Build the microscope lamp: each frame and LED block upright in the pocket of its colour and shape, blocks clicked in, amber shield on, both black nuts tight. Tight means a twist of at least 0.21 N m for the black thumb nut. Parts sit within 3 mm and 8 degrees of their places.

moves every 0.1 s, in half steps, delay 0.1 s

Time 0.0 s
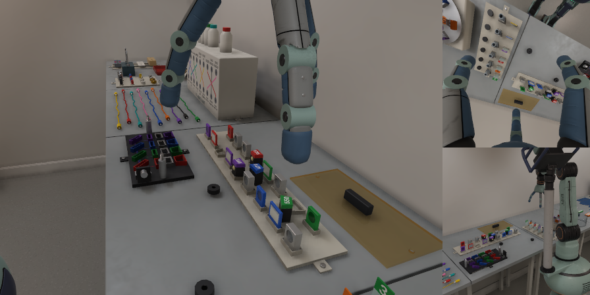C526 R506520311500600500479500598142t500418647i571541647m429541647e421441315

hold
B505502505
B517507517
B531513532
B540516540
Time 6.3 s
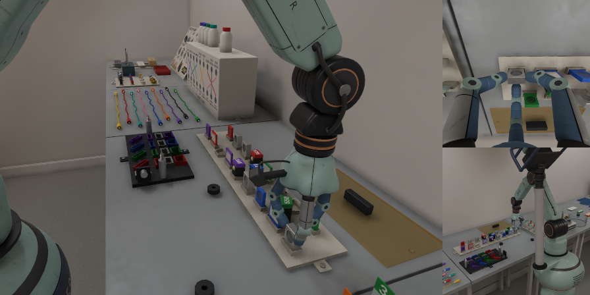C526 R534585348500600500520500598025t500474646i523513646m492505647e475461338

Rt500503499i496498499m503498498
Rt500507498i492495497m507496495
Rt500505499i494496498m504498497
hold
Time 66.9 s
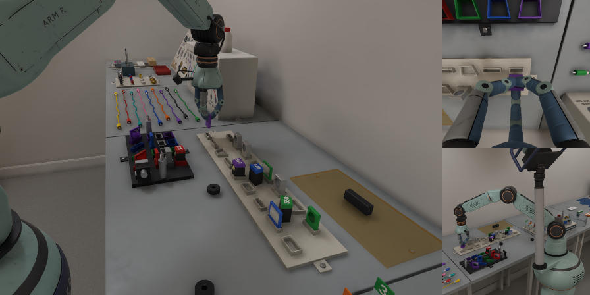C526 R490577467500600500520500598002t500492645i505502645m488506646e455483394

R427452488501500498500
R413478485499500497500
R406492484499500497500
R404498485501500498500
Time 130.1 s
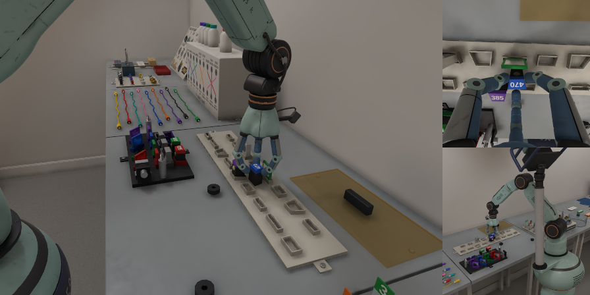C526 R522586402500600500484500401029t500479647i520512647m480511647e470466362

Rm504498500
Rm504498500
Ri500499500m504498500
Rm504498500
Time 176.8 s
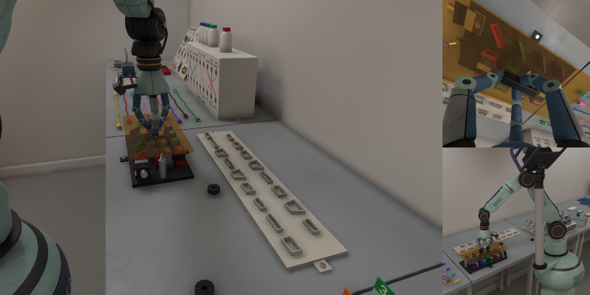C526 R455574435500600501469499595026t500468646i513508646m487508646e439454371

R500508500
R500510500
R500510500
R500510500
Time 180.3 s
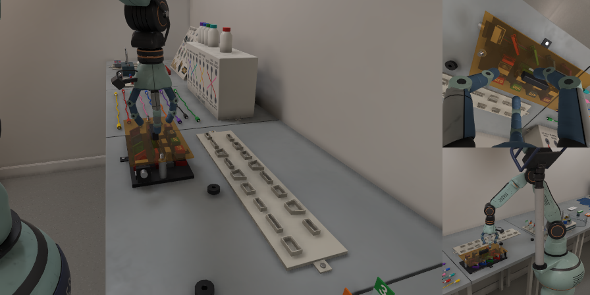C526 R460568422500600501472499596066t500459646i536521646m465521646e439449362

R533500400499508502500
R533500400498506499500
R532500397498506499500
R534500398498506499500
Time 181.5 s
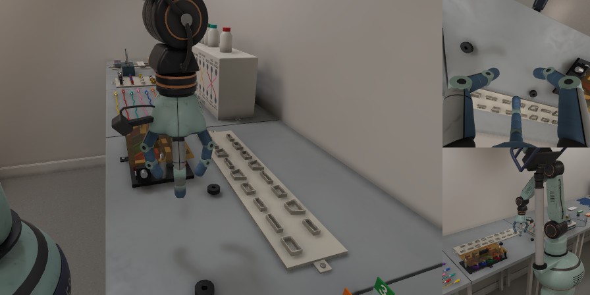C526 R483568356500600501486499599066t500459646i536521646m465521646e431440332

R536500399496506498500
R534510402496508500500
R532534410497508501500
R527558428498506499500
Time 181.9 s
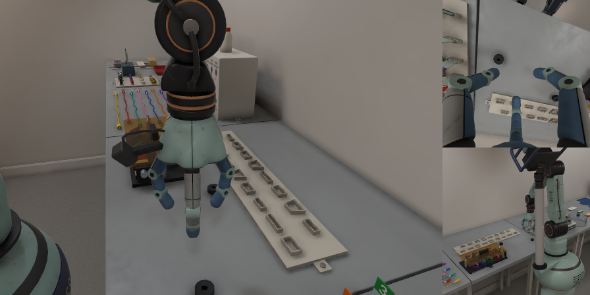C526 R491569335500600501492499600066t500459646i536521646m465521646e434440330

R516576457496504498500
R506574480498504499500
R503548495
R501522498498500499500
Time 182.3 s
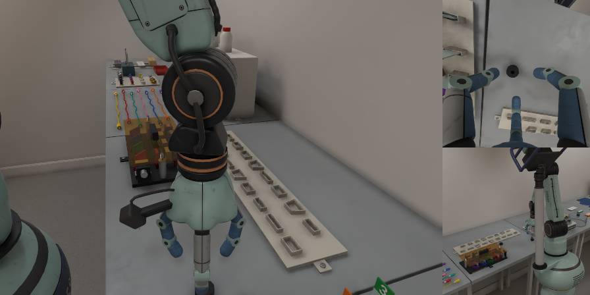C526 R494583327500600501495499600066t500459646i536521646m465521646e450445329

hold
hold
hold
hold
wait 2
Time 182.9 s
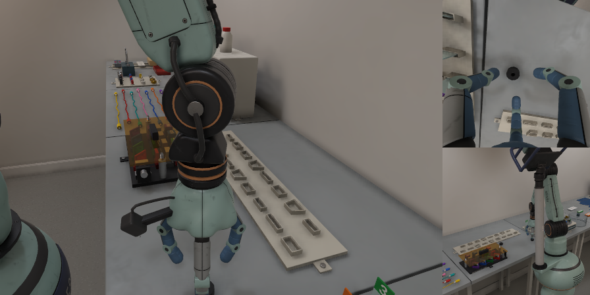C526 R494585326500600500495500600066t500459646i536521646m465521646e453446329

hold
R502502501
hold
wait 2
R502514492t500505500i496497500m504498500
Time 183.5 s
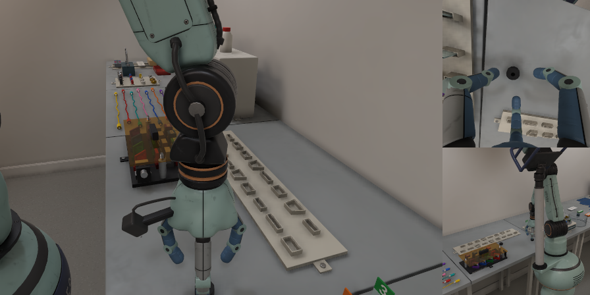C526 R494586327500600500495500600066t500459646i536521646m465521646e453446329

R505526487
R505532491m504498500
R502530496t500505500i496498500m504497500
R500524500i496498500m504497500
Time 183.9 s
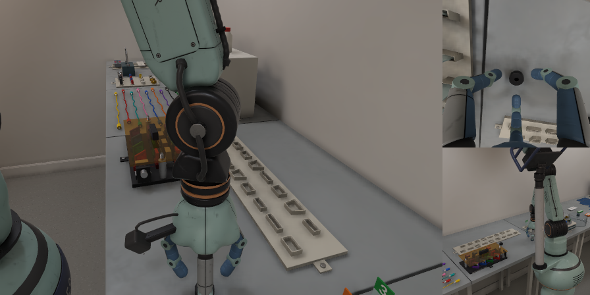C526 R495590325500600500495500600058t500463646i532519646m468519647e458449328

R500516500t500505500i496498500m504497500
R500508500t500504500i496498500m504498500
Rt500504500i496498500m504498500
Rt500504500i496498500m504498500
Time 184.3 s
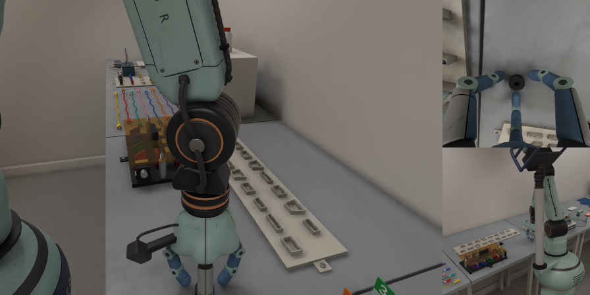C526 R495594325500600500495500600047t500469646i528516646m473515646e462451328

Rt500504500i496498500m504498500
Rt500504500i496498500m504498500
Rt500504500i496498500m504498500
Rt500504500i496498500m504498500
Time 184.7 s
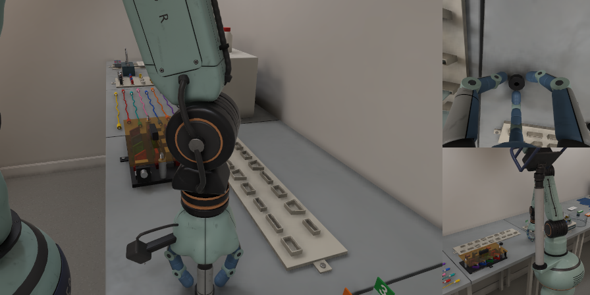C526 R495594325500600500495500600038t500474646i524514646m477513647e462451328

Rt500504500i496498500m504498500
Rt500504500i496498500m504498500
Rt500504500i496497500m504497500
Rt500504500i496497500m504497500
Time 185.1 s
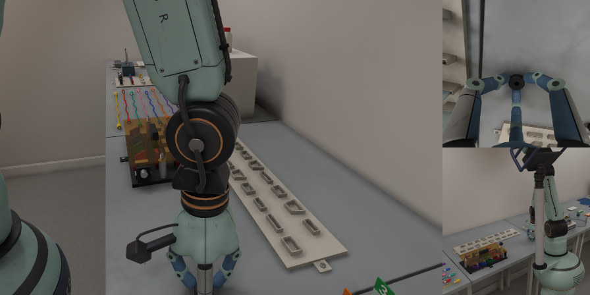C526 R495594325500600500495500600028t500478646i519512646m481511647e462451328

Rt500502499i497498498m504498498
Rt500507497i491494495m510494495
Rt500512494i485491491m516491491
R500496500t500513494i484491492
R500476500
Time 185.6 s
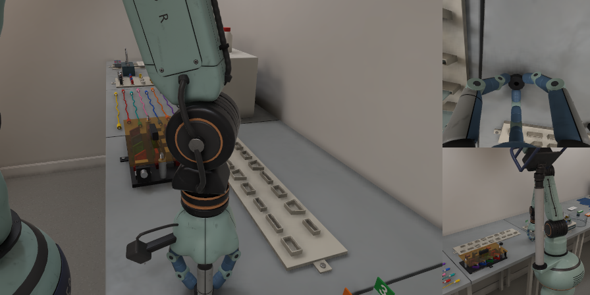C526 R495594325500600500495500600024t500480646i518510646m483510646e462451328

R499452502500496500500
R498428504500474500500i485492493
R496410512500450500500
R490410531500434500500
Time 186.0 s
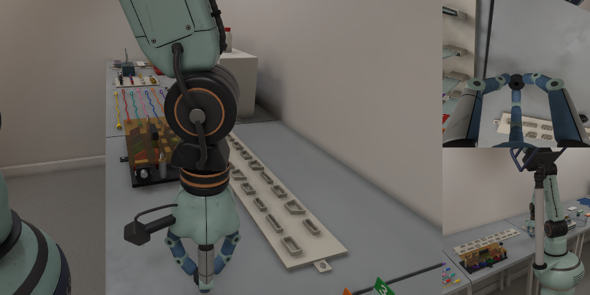C526 R495584325500600500486500599024t500481646i517510646m483510646e452446329

R482422554499428502500
R474454574499428502500
R470482590502426501500
R468498598502426501500
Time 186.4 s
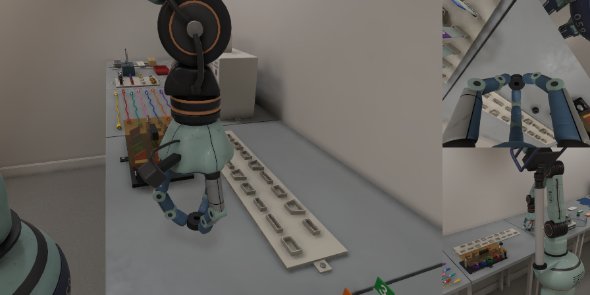C526 R491568336501600499439501579024t500481646i517511646m483510646e434440330

R467500600502426501500
R467502600502426501500
R467502600501426503500
R467502600501426503500
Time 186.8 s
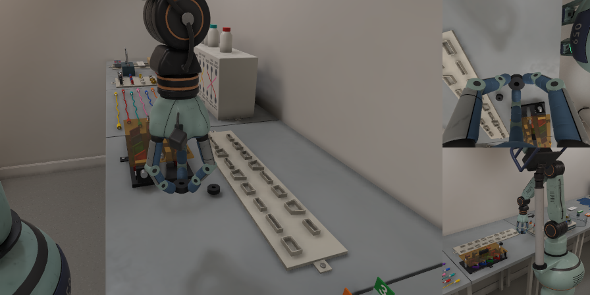C526 R483568357501600499406501535024t500481646i517511646m483510646e431440332

R466502602504426502500
R466502602504426502500
R467502600502426501500
R467504600502428501500
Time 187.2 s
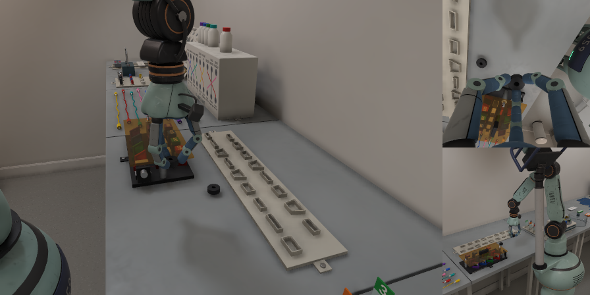C526 R476568376500600499401500486024t500481646i517511646m483510646e434441337

R465506599504428502500
R469516588503432504500
R476524575501440503500
R486524547502460501500
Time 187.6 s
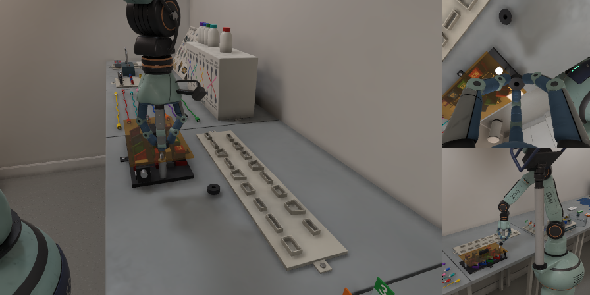C526 R467569399500600499427500432024t500481646i517511646m483510646e438444347

R493518517502482501500
R499508502502494501500
hold
R500502500
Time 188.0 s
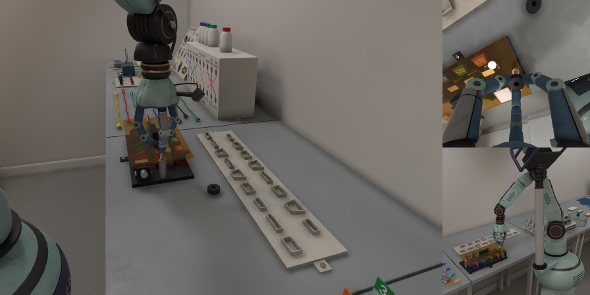C526 R465572405500600499441499419024t500481646i517511646m483510646e440446352

hold
R500500500
hold
hold
R502506501
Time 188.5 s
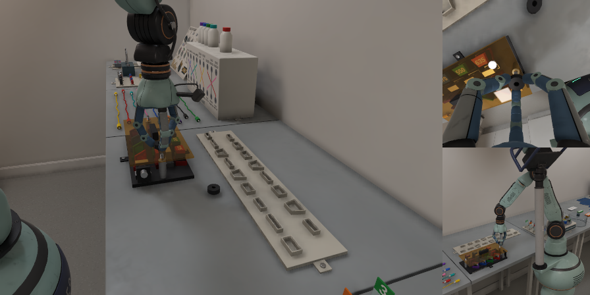C526 R465573405500600500441499419024t500481646i517511646m483510646e440446352

R504514502
R502516501
R500516500i486491493
R500516500
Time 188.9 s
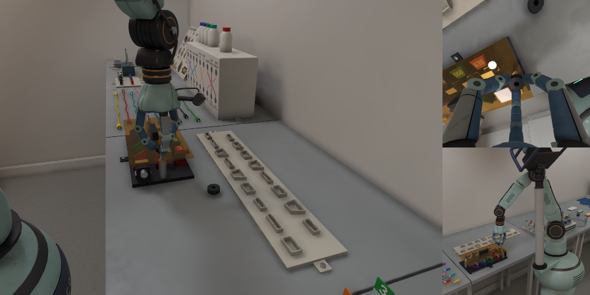C526 R466575405500600499441499419024t500481646i517511646m483510646e441447354

R500514500
R500508500
hold
hold
R500504500500544500500i485490492m516491491
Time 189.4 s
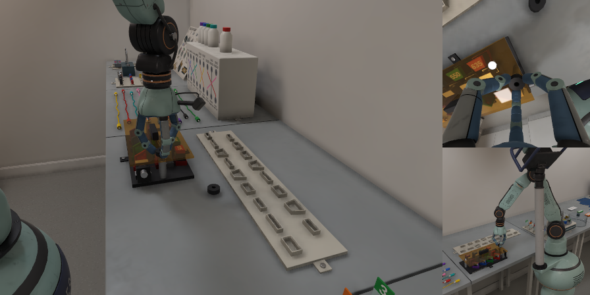C526 R466577405500600500441500419024t500481646i518510646m483510646e442448356

R500504500501588498500
R500502500501604498500
R500502500500604500500t500512494i483492491m515490491
R500504500500604500500
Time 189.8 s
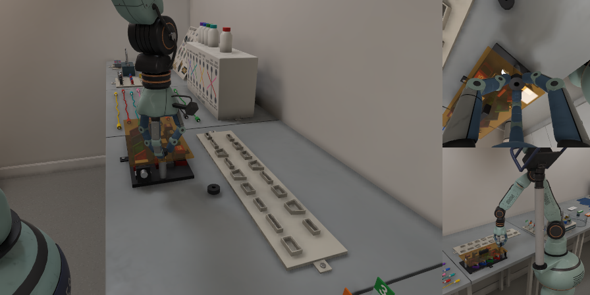C526 R466577405500600500409501459024t500481646i518509646m484510646e442447356

R500502500500606500500
R500502500500606500500
R500502500500606500500
R500502500500604500500
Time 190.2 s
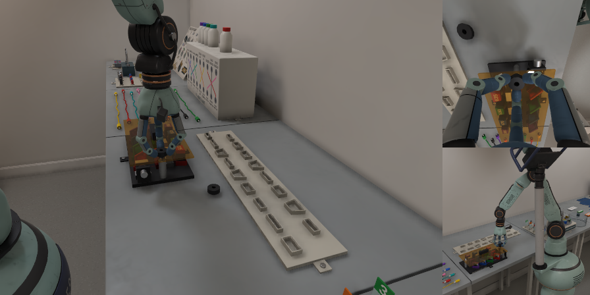C526 R466578405500600500406500535023t500481646i518510646m484510646e442447356

R500502500500604500500
R500502500500606500500
R500502500500604500500
R499502502500604500500
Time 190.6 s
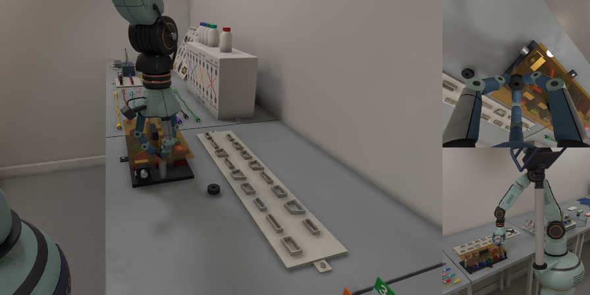C526 R466578405500600500459500591023t500480646i518510646m484510646e442448356

R499502502500604500500
R500502500500606500500
R500502500501606498500
R499502502501604498500
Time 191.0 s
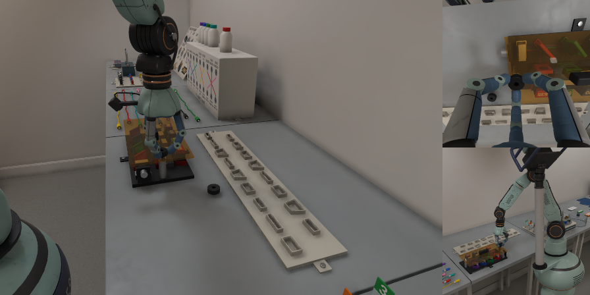C526 R466578405500600499536501593023t500480646i518510645m483510646e442448356

R499502502502604501500
R499502502502604501500
R499502502500604500500
R501502503500604500500
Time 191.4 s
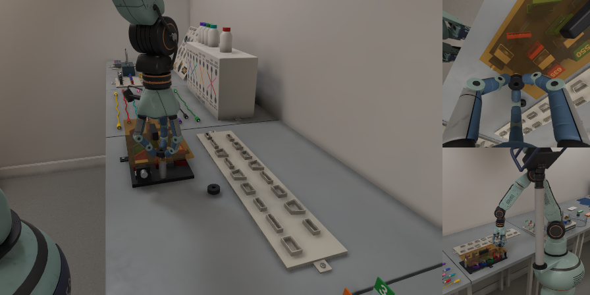C526 R466578405500600500587500550024t500480646i517510645m483510646e442448356

R502502501500604500500
R502502501501606498500i485492492m516490491
R499502502501604498500
R499502502500604500500
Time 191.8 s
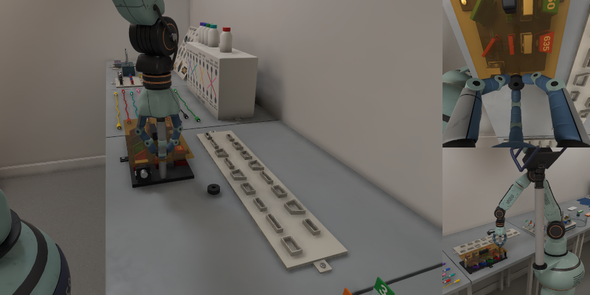C526 R466578405500600500593500464023t500480646i517510645m483509646e442448356

R502502501500604500500
R502502501500604500500
R500502500500604500500
R500502500498606499500
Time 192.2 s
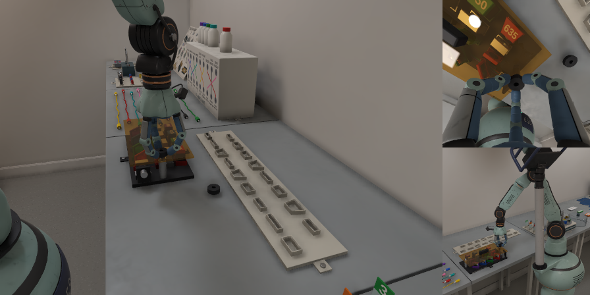C526 R466578405500600500542500409023t500481645i517510645m483509646e442448356

R500502500498596499500
R500502500500562500500
hold
hold
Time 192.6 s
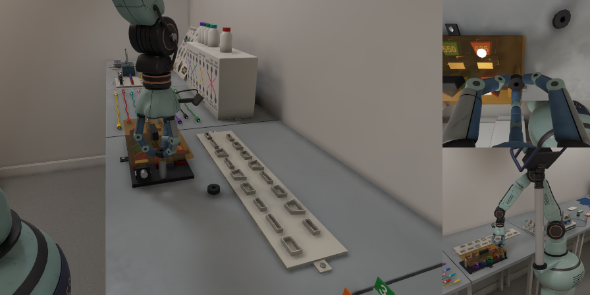C526 R466578405500600500477500403023t500481645i517510645m483509646e442448356

hold
Rt500506498i492496497m508495497
R500502500500496500500t500499500i499500500m501500500
R500502500500488500500t500498500i502501500m498501500
R500502500500472500500t500497500i502501500m498501500
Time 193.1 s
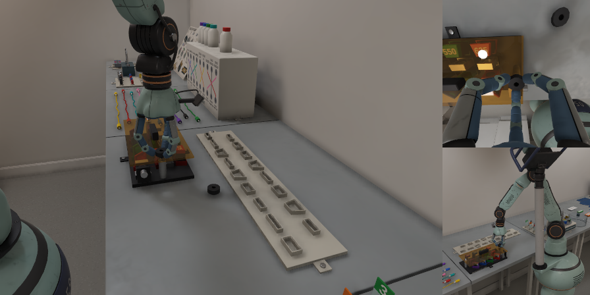C526 R466578405500600500478500403026t500479646i518511646m482510646e442448356

R500502500500436500500
R500500500500400500500t500499500
R500500500500384500500
R500500500500382500500
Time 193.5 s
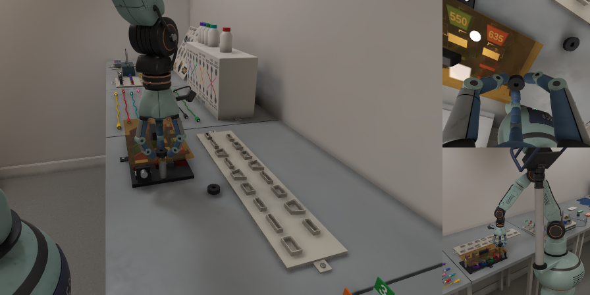C526 R466578405500600500533500406030t500477646i520512646m480511646e442448356

R500500500500382500500t500499500i501500500m499501500
R500500500500382500500
R500500500500382500500
R500498500499382502500t500499500i501501500m499501500
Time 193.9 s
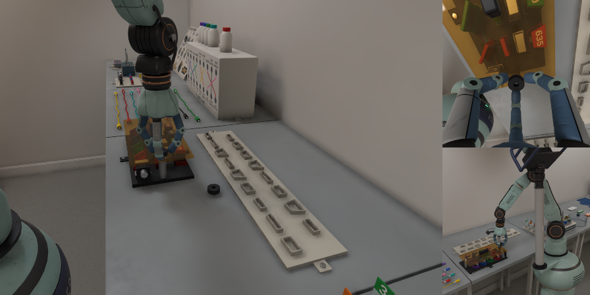C526 R466578405500600500594500466031t500476646i520512646m479511646e442448356

R500498500499380502500t500499501i501501501
R502500501500382500500t500499501i501501501
R500500500500382500500
R500500500499382502500t500499500i501500500m499501500
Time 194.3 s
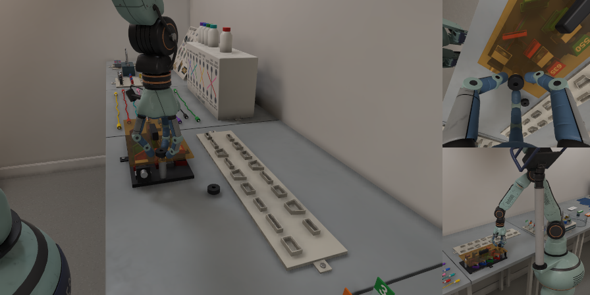C526 R466578405500600500591500542034t500475646i521513646m479512646e442448356

R500500500499382502500
R500500500500380500500
R500500500500380500500
R500500500500382500500
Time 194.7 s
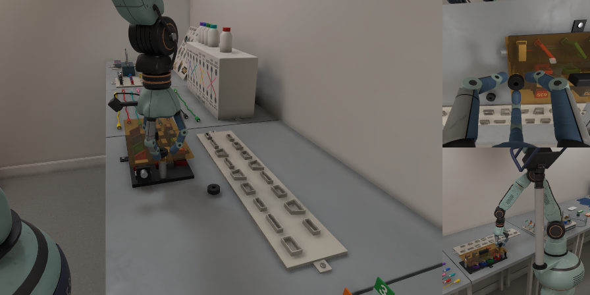C526 R466578405500600500513500599035t500474647i522513647m478513646e442448356

R500500500499382502500
R500500500499382502500
R500500500500380500500
R500500500500380500500
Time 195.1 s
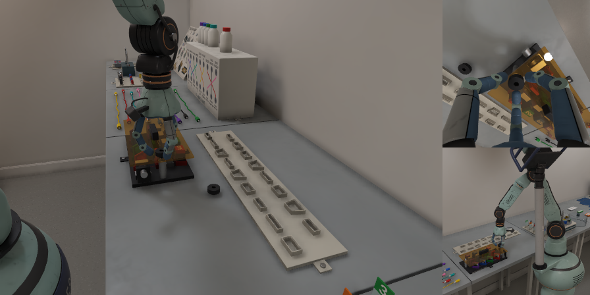C526 R466578405500600500431500573035t500474647i522513647m478513646e442448356

R500498500500382500500
R500498500500382500500
R500500500500382500500
R500500500499382502500
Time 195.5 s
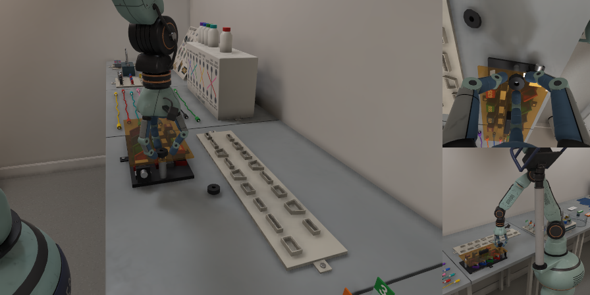C526 R466577405500600500400500492035t500474647i522513647m478513646e442447356

R500500500499382502500
R500500500500390500500
R500500500500430500500
R500500500500476500500
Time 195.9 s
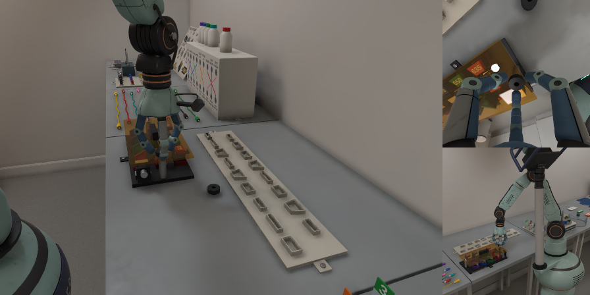C526 R466577405500600499438500422035t500474647i522513647m478513646e442448356

R500500500502496501500
hold
R500500500500500500500
hold
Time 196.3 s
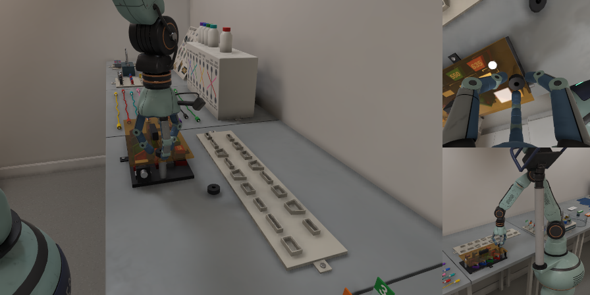C526 R466577405500600500442500419035t500474647i522513647m478513646e442447356

Rt500505500i496498500m504498500
R500500500500502500500
R500500500500504500500t500505500i496498500
R500500500500510500500t500505500i496497500m504498500
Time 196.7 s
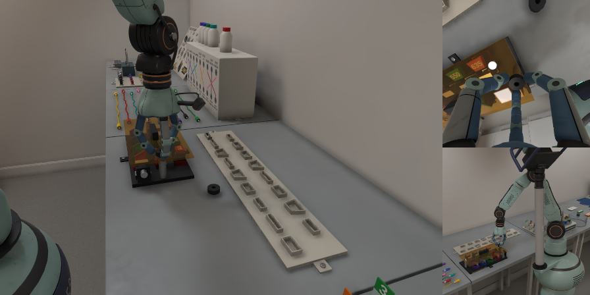C526 R466577405500600500441500419030t500478647i520512647m480512646e442447356

R500500500500522500500t500501500i500499500m504498500
R500500500500556500500t500501499i498499499m501499499
R500500500500590500500t500506497i491496496m506495496
R500500500500608500500t500511495i485493493m511492494
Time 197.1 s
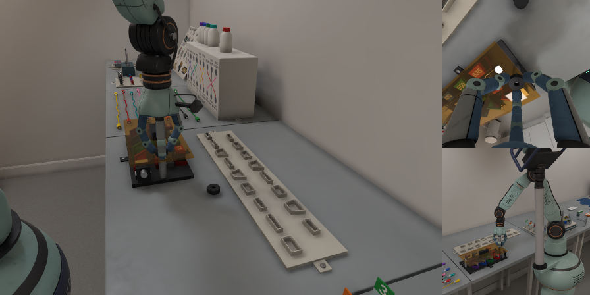C526 R466577405500600500419500441027t500479647i520510647m482511647e442447356

R500500500500610500500t500512495i484493492m512491493
R500500500498612499500t500513495i483492492m513490493
R500500500498610499500t500514494i482492491m515489492
R500500500501610498500
